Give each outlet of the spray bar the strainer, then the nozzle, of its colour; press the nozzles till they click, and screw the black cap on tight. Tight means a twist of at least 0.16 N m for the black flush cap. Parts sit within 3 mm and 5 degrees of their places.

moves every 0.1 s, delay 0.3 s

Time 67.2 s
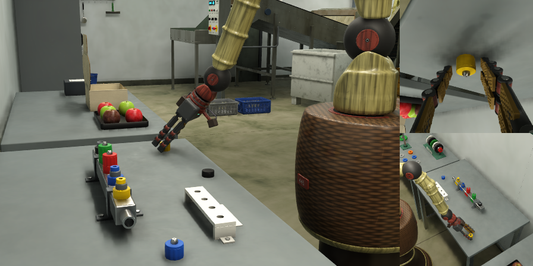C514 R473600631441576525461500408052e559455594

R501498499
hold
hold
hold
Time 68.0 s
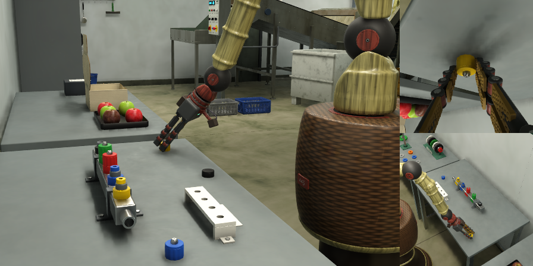C514 R473600631441576525461500408033e559455594

hold
hold
hold
R501487499
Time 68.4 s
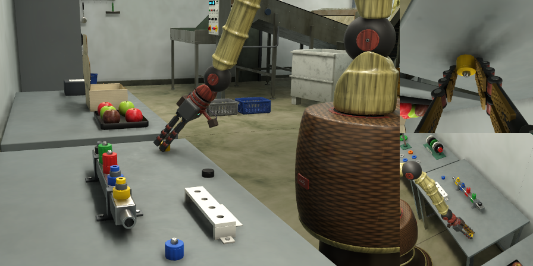C514 R473600631441576525461500408032e559455594

R501474498
R500458493500498500500
R500451486500497500500
R498450476500496500500
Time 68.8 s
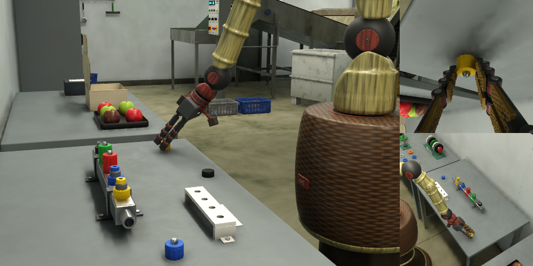C514 R473596631440576525461500408032e561451593

R498457465500494500500
R496468455500491500500
R495477449500489500500
R495487445500489500500
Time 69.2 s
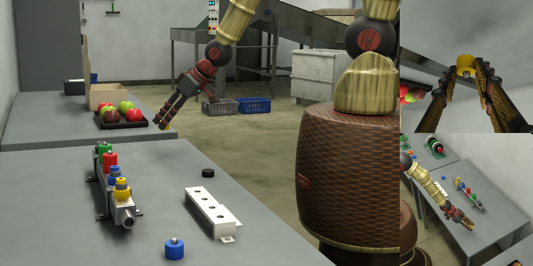C514 R472577622439576522466500406032e572439586

R496493442500488500500
R496497441499488500500
R496498441499488500500
R495498441499488501500
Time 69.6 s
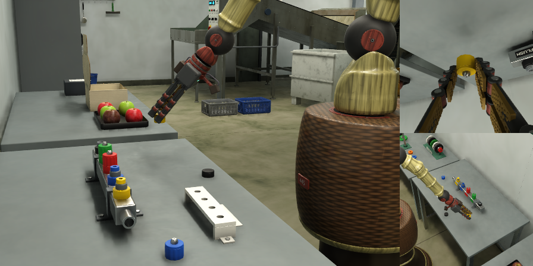C514 R470571604437576515478501402032e576436581

R495498441499488501500
R496499441499488500500
R496499441500487500500
R496499441500487500500
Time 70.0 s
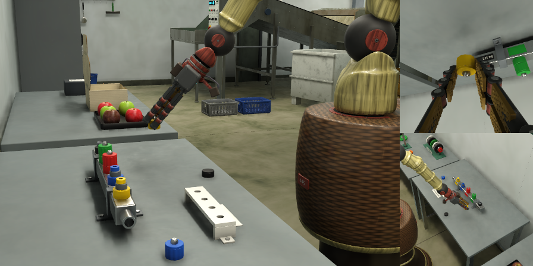C514 R468571580435576504494501400032e577435575

R496499441499488500500
R496499441499489500500
R496498441499489500500
R496498441499488501500
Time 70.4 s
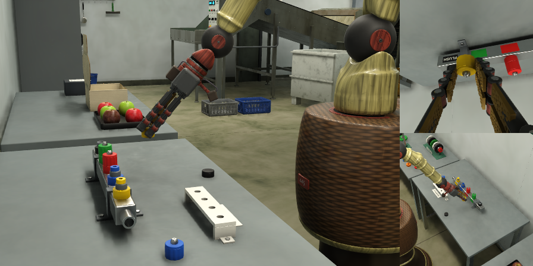C514 R466571557436576494511501401032e575435569

R497499442499489500500
R497499442499489500500
R496498441499490500500
R496498441500490501500
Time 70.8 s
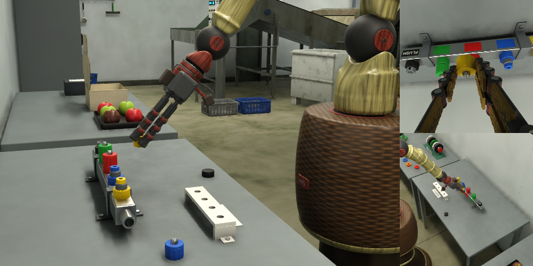C514 R464571531438577483527500404032e571437561

R497498441500490501500
R497498442499490500500
R498499444499491500500
R499498454499493500500
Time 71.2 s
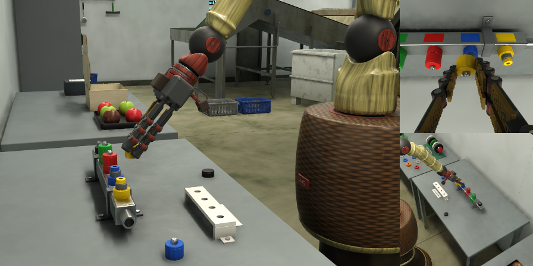C514 R462571510440576476538501408032e568439555

R500498466499495501500
R500498481
hold
hold
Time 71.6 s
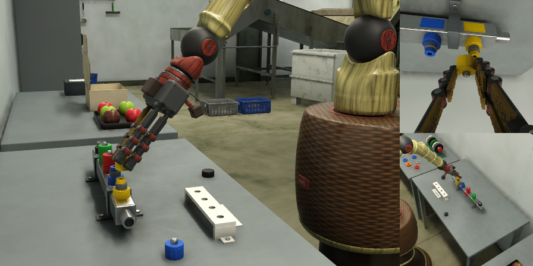C514 R461571490443577469548500412032e565442547

hold
R501498501
hold
R501502502
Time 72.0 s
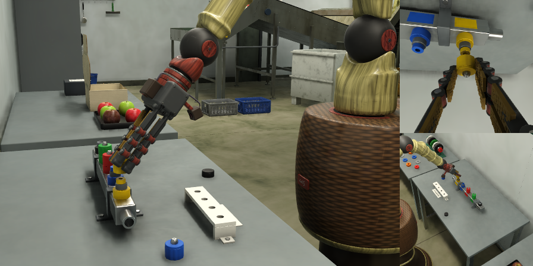C514 R461571487443576468549500413032e564443545

R501509502
R501513502
R500513501
R500512501
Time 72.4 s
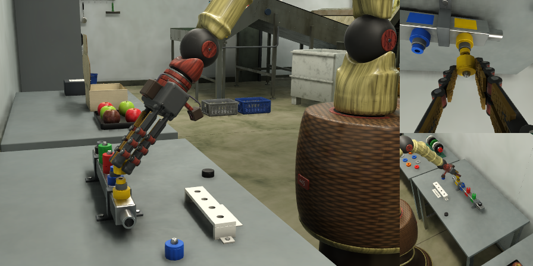C514 R461573487444576468549500413032e563444544

R501513502
R501513502
R502517502
R502518502
